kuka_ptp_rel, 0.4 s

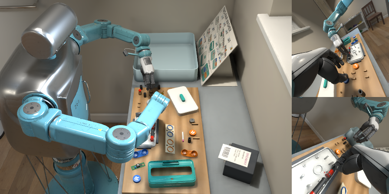R joints 93 20 -99 90 107 -48 -41, 450 31 75, 1 -1 -100, -19 98 -1, 0, tips 15 43 124, 24 50 125, 6 50 125. L joints 43 67 -38 120 99 -54 -28, 421 196 131, 0 -25 -97, -42 88 -23, 30, tips 15 -24 124, 23 -69 125, 6 -69 125. Torso joints 268. Base. Camera 513 -891 1067, -7 73 -68, 100 5 -5

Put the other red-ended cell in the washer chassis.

R: PTP_REL {A1 0.84, A2 0.31, A3 -5.04, A4 2.91, A5 -7.65, A6 7.86, A7 14.14}
R: SET_thumb({thumb_x -0.4, thumb_y -7.2, thumb_z 2.8})
R: SET_index({index_x 0.7, index_y 3.9, index_z 1.5})
R: SET_middle({middle_x 0.4, middle_y 3.6, middle_z 1.8})
L: PTP_REL {A1 0.14, A2 -0.06, A3 0.04, A4 -0.12, A5 0.10, A6 -0.15, A7 -0.02}
L: GRIP(29.7)
SET_torso({t1 -0.8})
